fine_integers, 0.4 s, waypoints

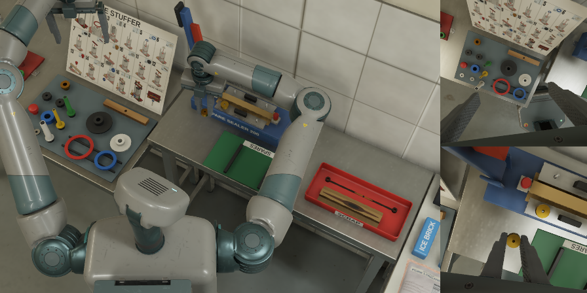R 614 -113 921, -1 1 -100, -30 -95 -1, 24. L 681 231 1192, 0 0 -100, 0 -100 0, 128. Base. Camera -488 -181 2447, 53 1 -85, 0 -100 -2
61431,-11272,92078,-30978,4827,129,2418,68148,23087,119205,-31399,-15,31,12800,0,0,0

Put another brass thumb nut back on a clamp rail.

69617,-19062,93625,-30913,-5497,51,1570,68123,23105,119212,-31398,-20,17,12800,-12,-5,0
